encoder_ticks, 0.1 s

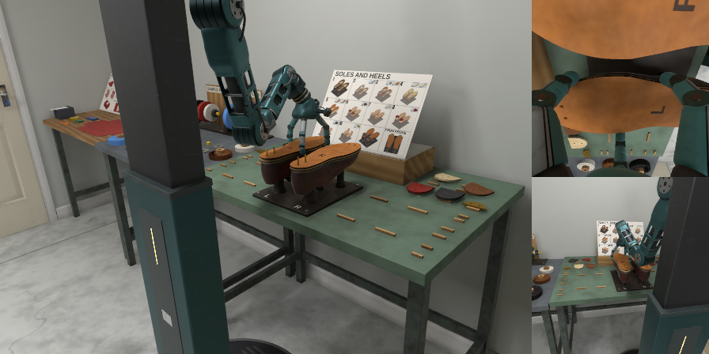R joints -19 13 110 -29 -94 -142, 470 82 152, -2 -1 -100, -88 48 1, 132, tips 0 -75 153, 62 36 153, -66 38 153. Torso joints 780. Base. Camera -545 -832 553, 62 70 -35, 73 -68 -6
1827,2201,3295,1720,976,437,132,0,-75,153,62,36,153,-66,38,153,780,0,0,2048

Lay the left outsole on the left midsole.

1827,2200,3295,1722,976,436,117,0,-73,153,60,36,153,-63,35,154,780,0,0,2048
